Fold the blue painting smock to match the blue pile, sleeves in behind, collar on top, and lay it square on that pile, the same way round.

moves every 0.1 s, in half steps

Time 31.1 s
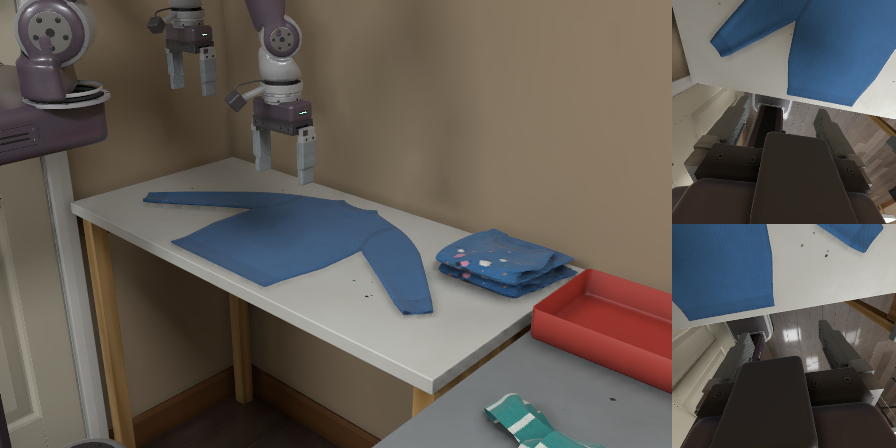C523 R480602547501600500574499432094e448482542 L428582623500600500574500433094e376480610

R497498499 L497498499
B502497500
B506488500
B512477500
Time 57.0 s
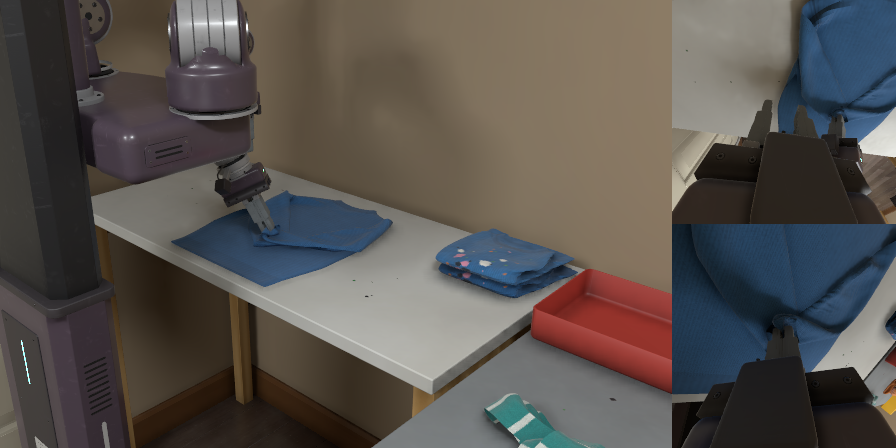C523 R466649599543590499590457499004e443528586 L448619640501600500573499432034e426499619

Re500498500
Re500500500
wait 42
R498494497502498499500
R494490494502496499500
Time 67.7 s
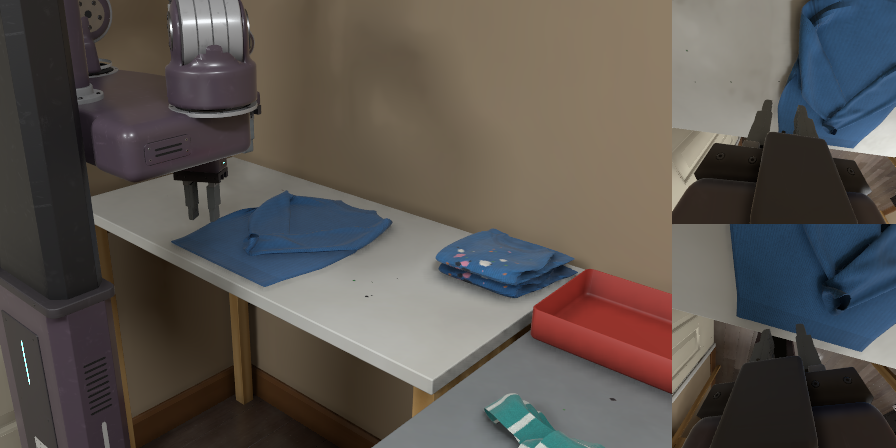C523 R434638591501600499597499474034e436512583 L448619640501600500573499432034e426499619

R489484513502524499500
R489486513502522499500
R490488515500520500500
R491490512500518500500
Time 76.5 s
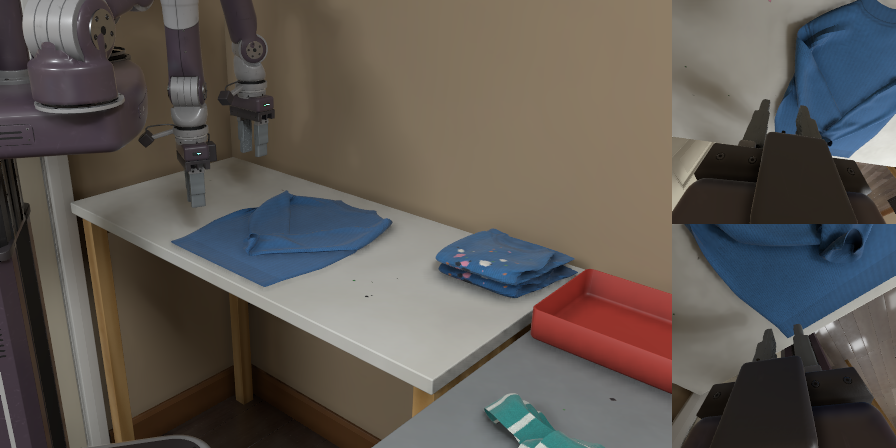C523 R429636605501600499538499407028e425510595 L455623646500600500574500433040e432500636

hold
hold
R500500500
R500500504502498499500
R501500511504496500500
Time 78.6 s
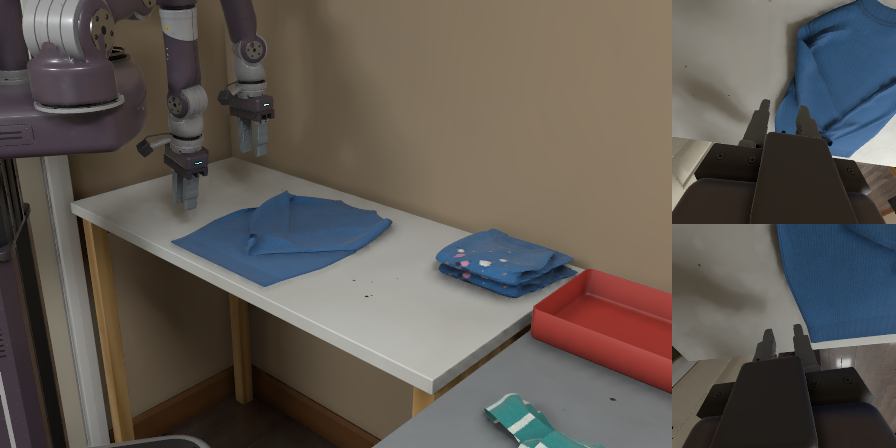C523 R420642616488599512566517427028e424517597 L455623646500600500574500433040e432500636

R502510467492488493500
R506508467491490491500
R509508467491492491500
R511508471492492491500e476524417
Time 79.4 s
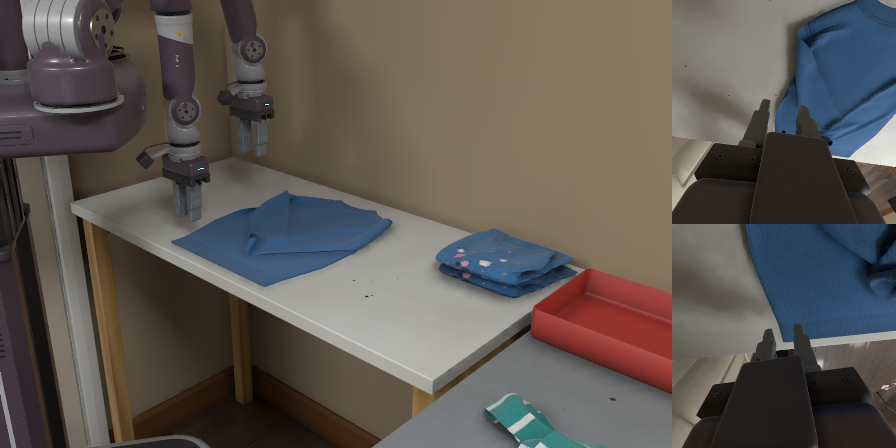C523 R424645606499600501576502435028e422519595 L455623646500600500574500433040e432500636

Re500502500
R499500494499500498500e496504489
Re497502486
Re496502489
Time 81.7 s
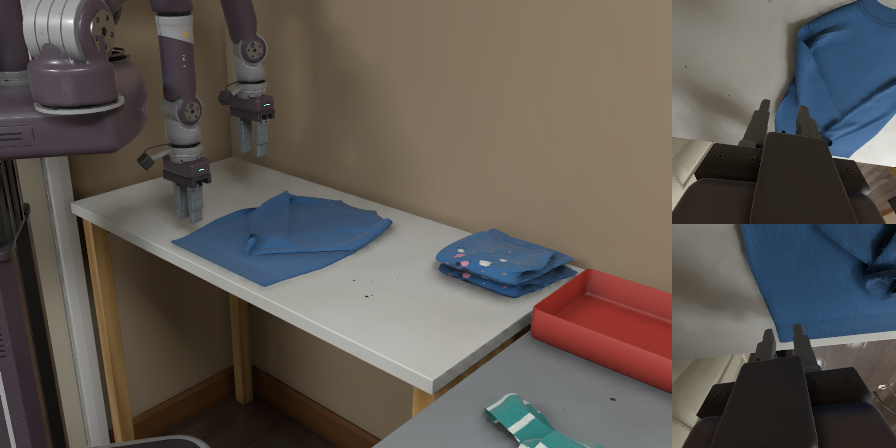C523 R425645605499600500577501436028e422519595 L455623646500600500574500433040e432500636

L520508512
L528512517
L530518520
L532522521502502499500
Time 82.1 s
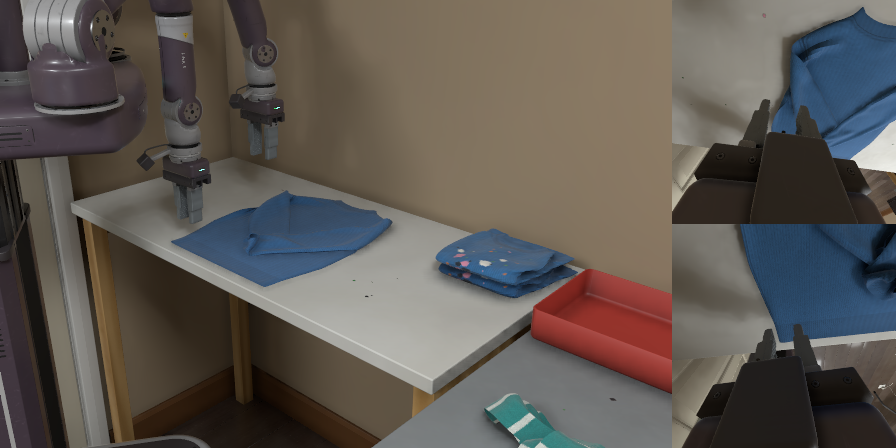C523 R425645605499600500577501436028e422519595 L461626650500600499574500433040e435505639

L531528519
L530532517
L527534515
L523536512
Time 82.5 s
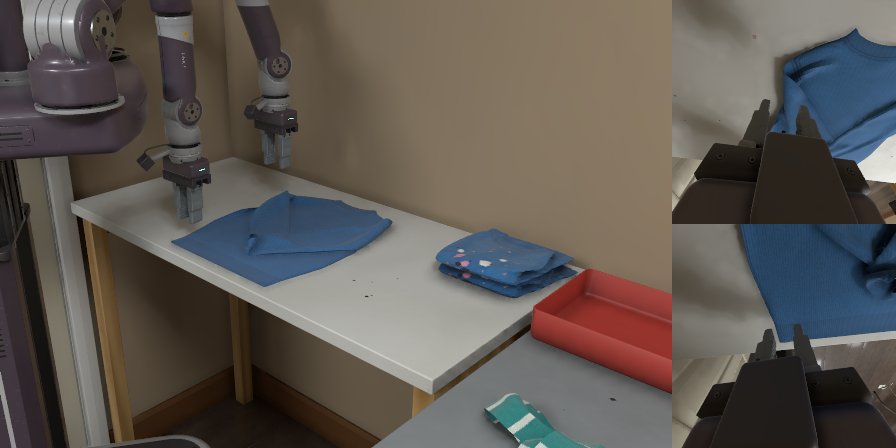C523 R425645605499600500577501436028e422519595 L468633655500600500574500432040e440513641

L518538511
L514538508
L509532504
L505524502
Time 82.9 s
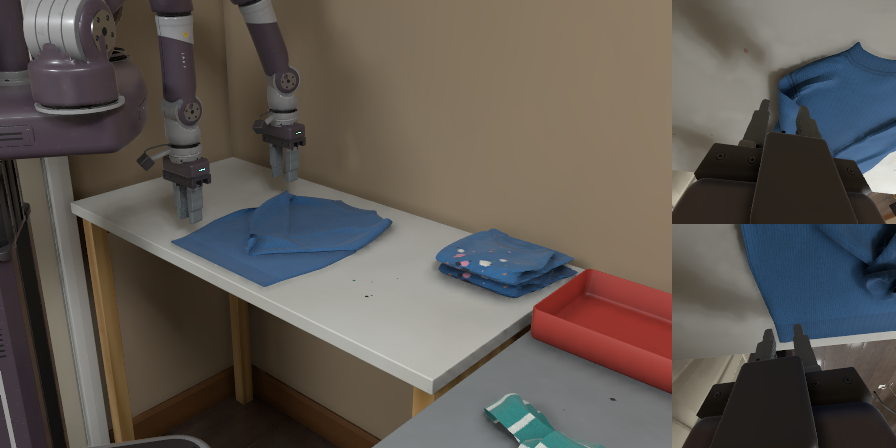C523 R425645605499600500577501436028e422519595 L471642657500600500574500432040e443522643

L503514501
hold
hold
hold
hold
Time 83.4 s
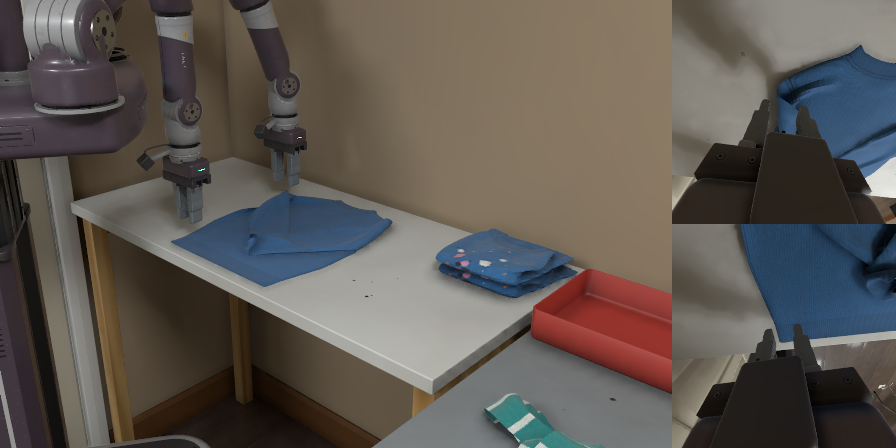C523 R425645605499600500577501436028e422519595 L472644657500600500574500432040e443524643

R498502497 L500500496
R498506497 L500504496
R496508497503500501500 L500508496
R495510498 L499510494
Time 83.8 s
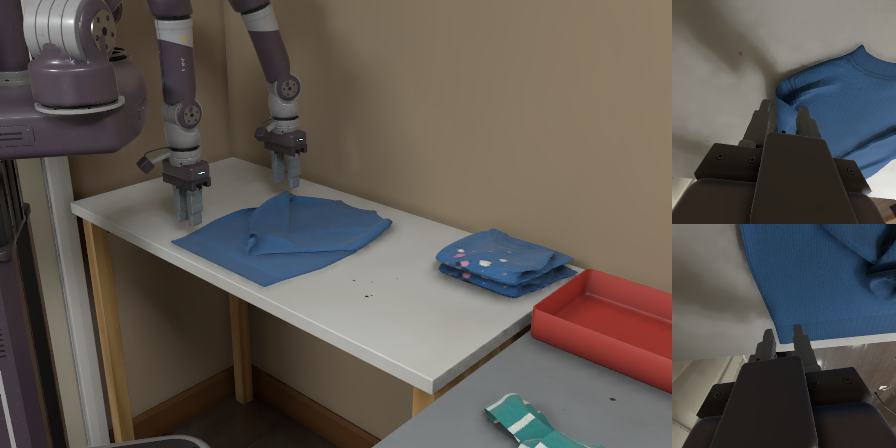C523 R424647605499600501577501436028e422520594 L472646657500600500574500432040e444525643

R495512498500498500500 L501514493
R495516498 L499518494
R497518499500498500500 L500518496
R499518498 L499520498
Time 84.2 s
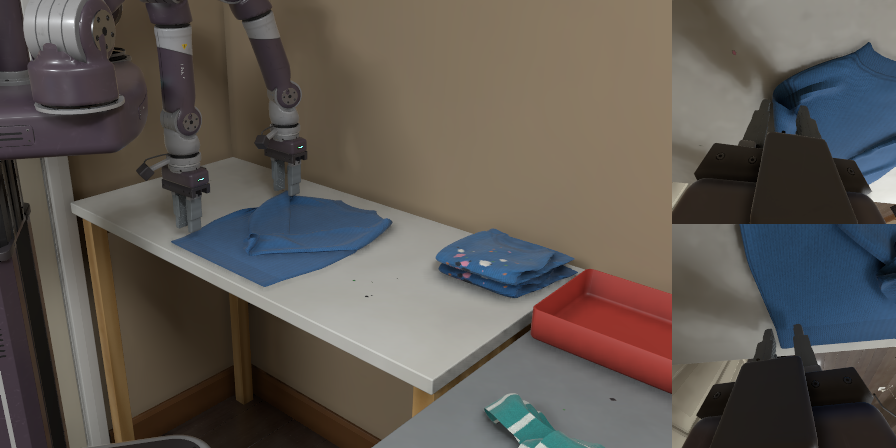C523 R424651605499600501578501437028e422524594 L472650656500600500573500432040e445529643

R498518497 L499518498
R497516499 L498518497
R497516499 L499516498
R499514498 L499514498
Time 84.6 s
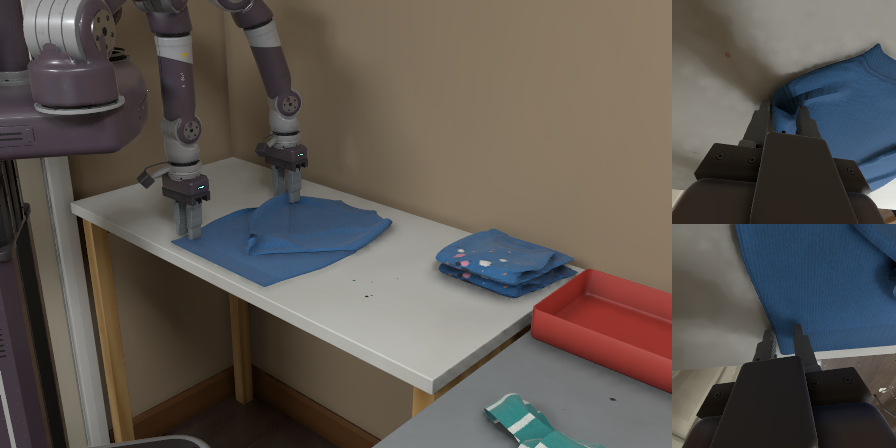C523 R424655605499600500578501437028e421528594 L472654656500600500574500432040e445533643

R499510498 L499510498
R499506498 L498506497
L499500498
hold
hold
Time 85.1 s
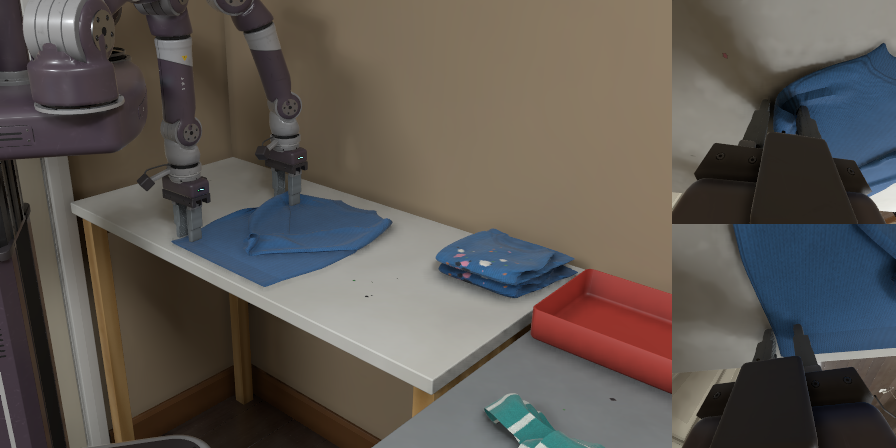C523 R424656605499600501578501437028e421529595 L472655656500600500573500432040e445535643

R500502496500500500494 L501500497500500500494
R502502495 L503500494
R504504495501500502494 L503500494500500500494
R503502494 L503498494
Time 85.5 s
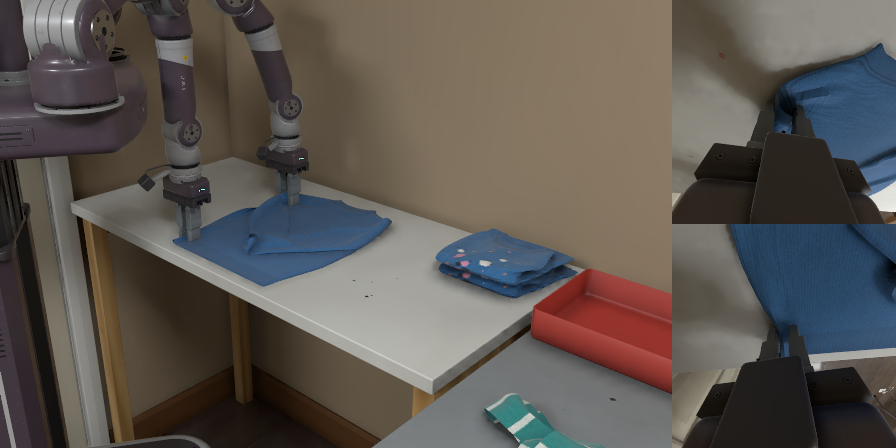C523 R424656605499600501578501437016e422529594 L473656655500600500574500432028e446535643

R503504494500500500494 L505498493500500500494
R503504494 L505498493
R503504494500500500497 L503500494500500500494
R503504494 L503498494
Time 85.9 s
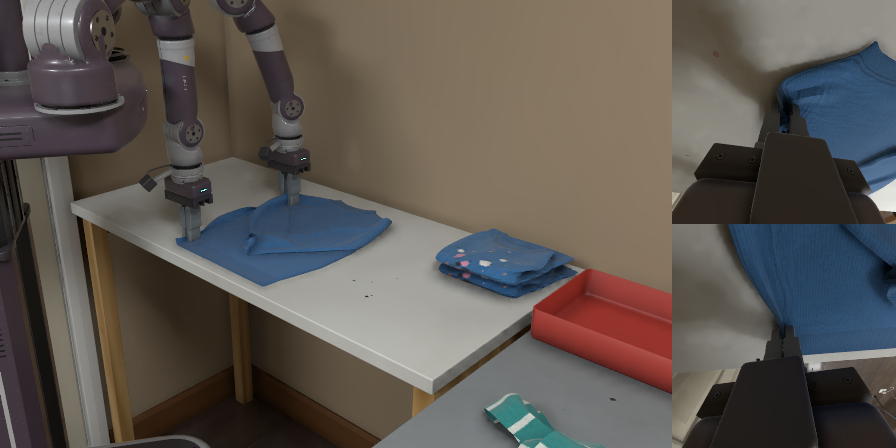C523 R425656604499600501578501437006e423529593 L474656654500600500573500432016e446535642

R502504495500500500497 L503498496502500499494
hold
L499498498500500500497
hold
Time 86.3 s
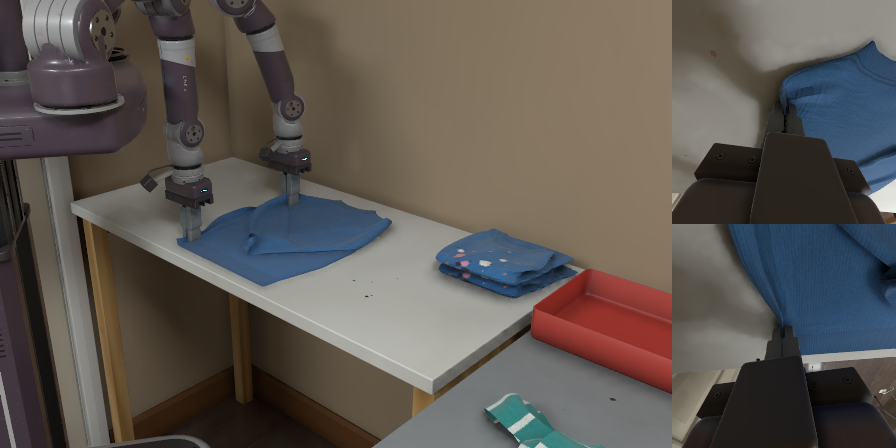C523 R425656604499600501578501437004e423530593 L474656654500600500574500432007e447535642

L499500498500500500497
R500504496500500500504
hold
hold
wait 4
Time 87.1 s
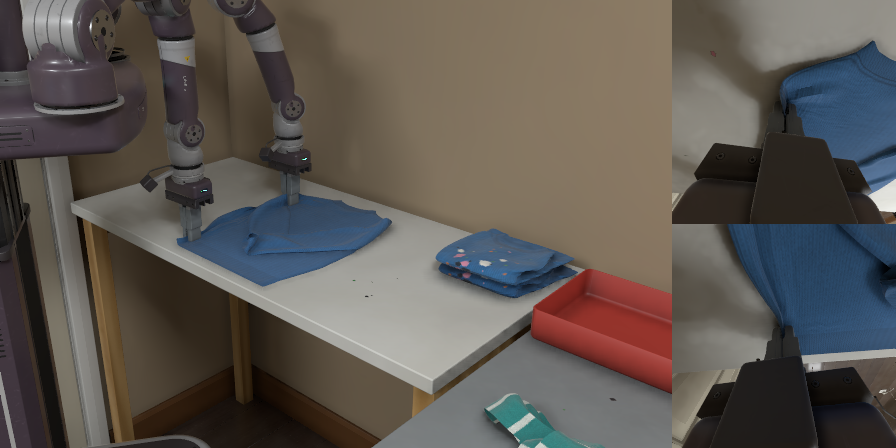C523 R425656604499600501578501437005e423530593 L474656654500600500574500432007e447535642

R500500496 L499494498
R500496496 L499490498
R502490495 L501488497
R503484494 L502486495
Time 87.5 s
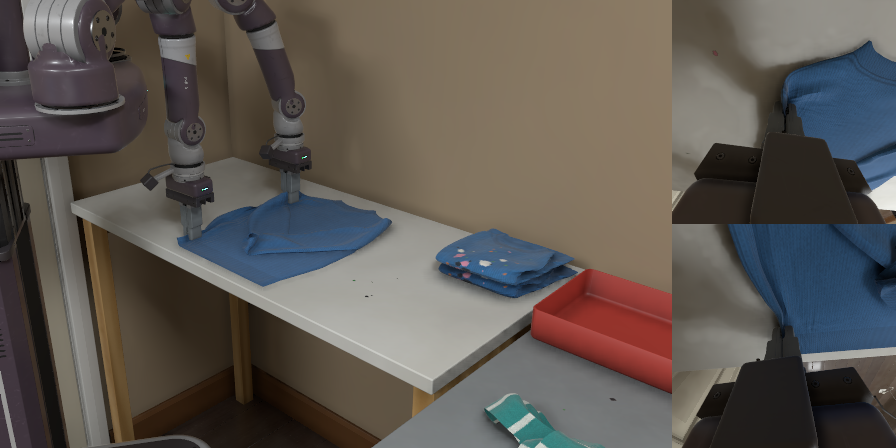C523 R426654603499600501578501437005e423529592 L475654654500600500574500432006e446534642

R502482492501502502500 L503482494
R504482491 L503480494503500501500
R506480490501500502500 L505480493
R509478488502500503500 L507478492502500503500
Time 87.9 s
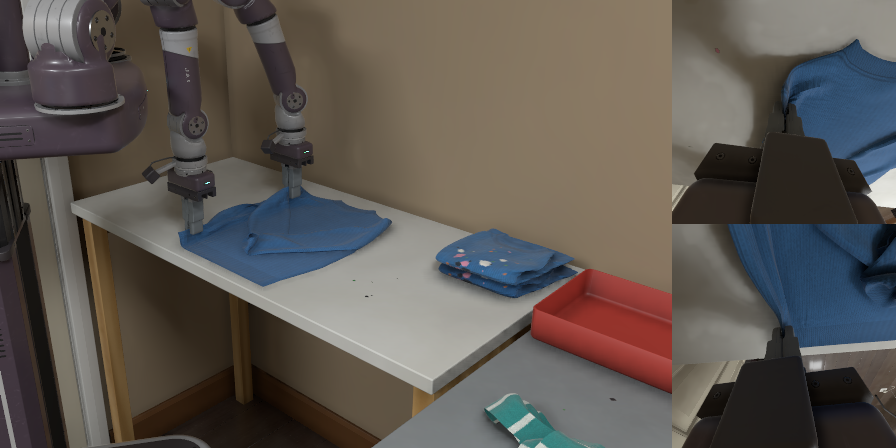C523 R427650602498600502577503437005e424525589 L476650652499600501574501432006e447531640

R511478487505502504500 L509478491503500505500
R512480484505502504500 L511478487505500504500
R514482481505502504500 L513480486505500504500
R516484480504502507500 L513482486505500504500
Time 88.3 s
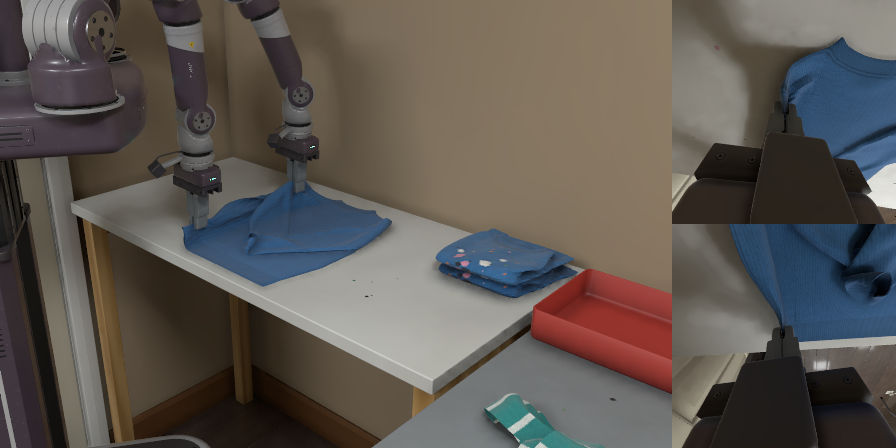C523 R431646599494600506576508436005e427522580 L478646650496600504574506432006e448528637

R519486480507502508500 L515484485506500506500
R519490480508502509500 L516486484507502508500
R518494479509502511500 L515492482507502508500
R518498479510502510500 L516494484509500509500
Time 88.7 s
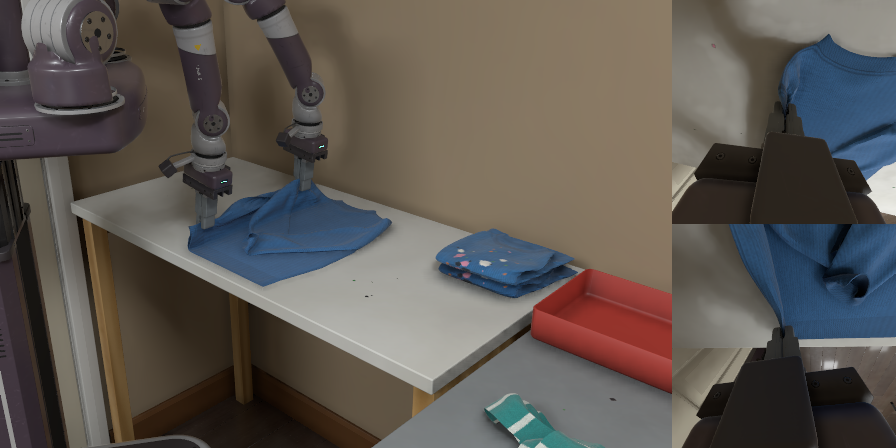C523 R435644594487598512574518435005e431522569 L482644647490599509572513432006e450528633

R519502480510502510500 L515498485509500509500
R517506481511502512500e528516468 L515502485509500509500e508508489
R515510482511502512500 L513506486510500510500
R515512485511502512500e531522478 L511508487511500512500e511518487
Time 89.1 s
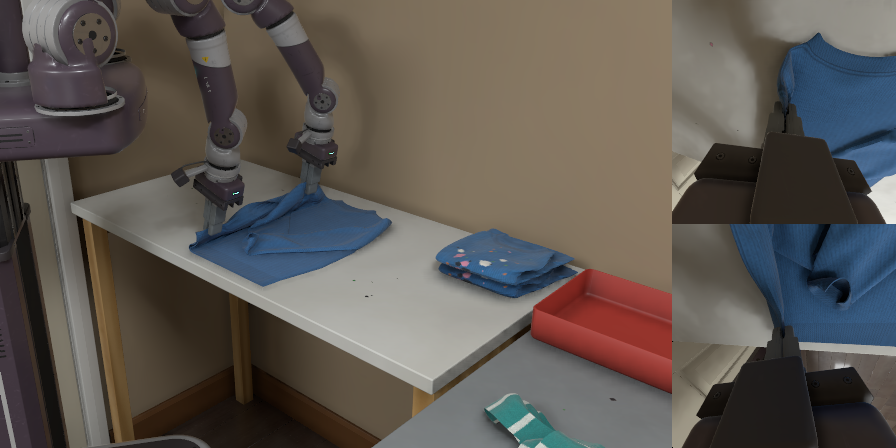C523 R439646591479596519572528436005e436525561 L485645644484598515571522434006e454532628

R511514487511502512500 L509510491510500510500
R508514489511502512500 L509512491510500510500
R507514492511502512500 L505510493510500510500
R505514493511502512500 L503510494509500509500
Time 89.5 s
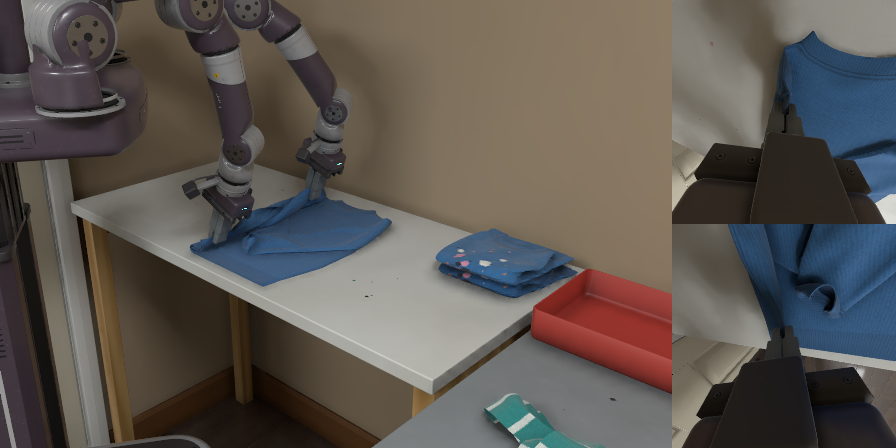C523 R442650588469591528567542438004e441531557 L487648642475594523569534436006e457539624

R503514494510500510500 L503512496509500509500
R503512496509500509500 L501510497507500508500
R501510497507502508500 L501508497506500506500
R499506498506502506500 L501506497505500504500
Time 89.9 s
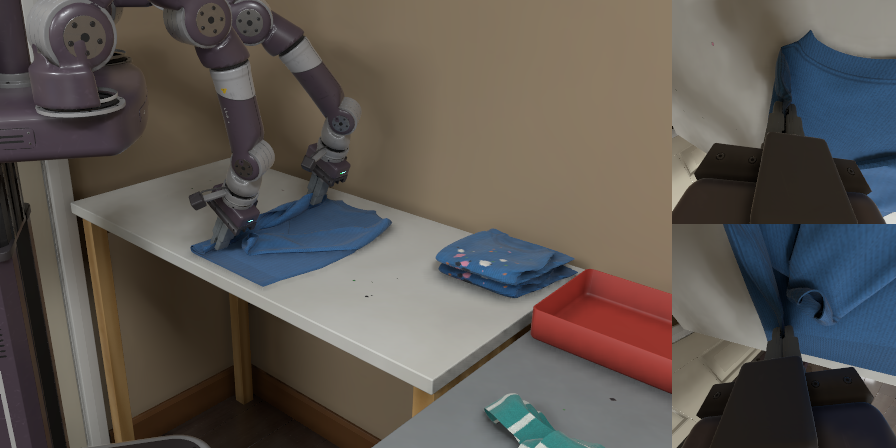C523 R442653588464587534563550441004e444537554 L488650642470591528567541438006e458546621

R499502498e518506504 Le512506498
R499500498e515500506
Re504504500
hold
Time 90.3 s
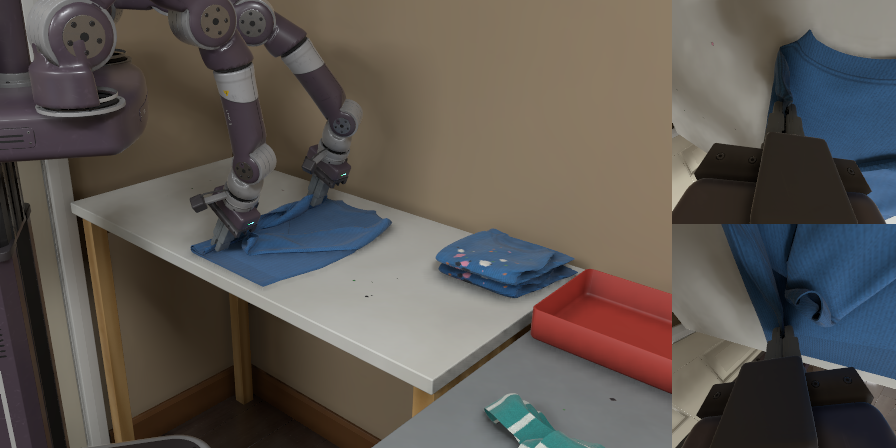C523 R442653588463586535563551441004e446537554 L488650642469591529567542438006e459546621

hold
R499498498501500502500 L499500498
R501498497 L501502497499500498500
R504500495 L503502496496500497500
